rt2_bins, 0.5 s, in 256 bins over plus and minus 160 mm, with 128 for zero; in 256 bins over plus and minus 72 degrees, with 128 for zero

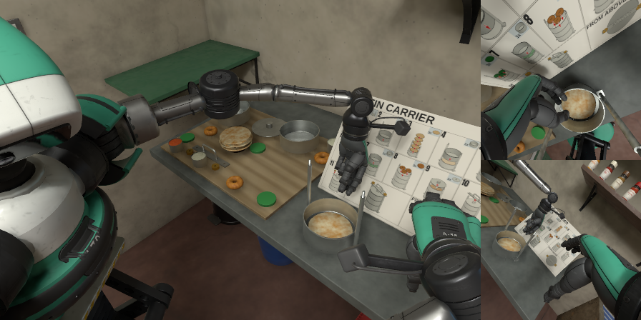R 651 38 278, 8 38 -92, 20 90 39, 96, tips 15 -12 123, 21 106 124, 4 106 125, -13 107 122, -28 104 102. L 586 338 117, -40 -58 -71, -40 -59 70, 18, tips 15 -31 124, 24 -63 125, 6 -63 125, -10 -40 66, -21 -39 60. Base. Camera 483 -313 706, -19 78 -60, 98 16 -10

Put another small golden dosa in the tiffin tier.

0 128 128 128 128 128 128 0 128 128 128 128 128 128 128 128 128 128 128 128 128 128 128 128 128 157 128 128 128 209 128 128 128 128 128 128 128 128 128 128 128 128 128 128 128 128 128 128
